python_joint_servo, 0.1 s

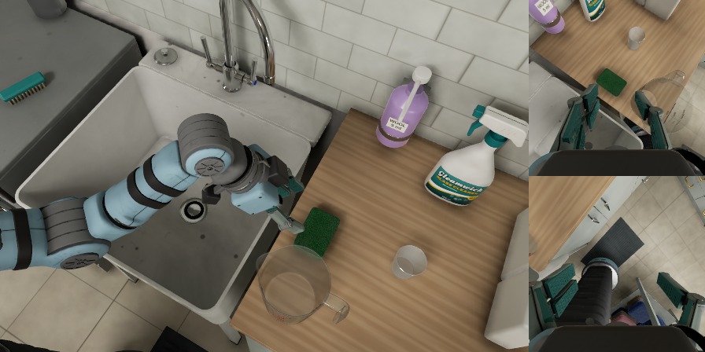R joints 69 1 46 1 -115 -1, 552 -211 1129, 0 0 -100, 0 -100 0, 120. L joints 46 8 81 13 -98 -8, 590 246 1100, 50 -11 -86, -16 -99 3, 60. Torso joints 488. Camera 470 -2 1709, 13 46 -88, 96 -28 0
right.servo_j([1.209, 0.022, 0.803, 0.016, -2.011, -0.014])
right.gripper.move(0.120)
left.servo_j([0.808, 0.131, 1.416, 0.230, -1.704, -0.137])
left.gripper.move(0.060)
torso.move(0.488)

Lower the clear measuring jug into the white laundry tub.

right.servo_j([1.208, 0.023, 0.804, 0.017, -2.012, -0.014])
left.servo_j([0.875, 0.067, 1.349, 0.226, -1.784, -0.228])
